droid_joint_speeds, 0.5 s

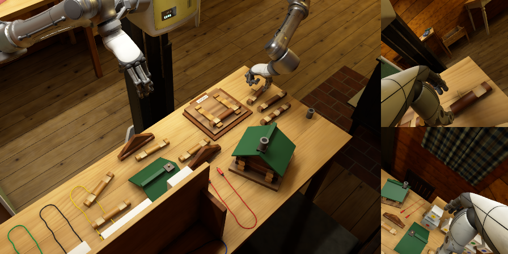R joints -6 91 42 125 -89 88 -146, 402 -392 477, 0 0 -100, 100 0 0, 104, tips 9 -10 133, 25 112 135, 7 113 135, -11 113 131. L joints 52 53 -73 115 101 -87 -104, 417 210 77, 0 0 -100, 99 14 0, 48, tips 13 -19 134, 25 -82 136, 7 -83 135, -11 -43 71. Torso joints 846. Base. Camera 1086 -797 1194, -48 43 -77, 67 74 0

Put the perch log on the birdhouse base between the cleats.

[0.00, 0.00, 0.00, 0.00, 0.00, 0.00, 0.00, 0.00, 0.000, 0.000, 0.000, 0.000, 0.000, 0.000, 0.000, 0.000, 0.000, 0.000, 0.000, 0.000, -0.01, 0.02, 0.00, 0.00, -0.01, 0.01, -0.02, 0.54, 0.000, 0.000, 0.000, 0.000, 0.000, 0.000, 0.000, 0.000, 0.000, 0.000, 0.000, 0.000, 0.000, 0.000, 0.000, 0.000]
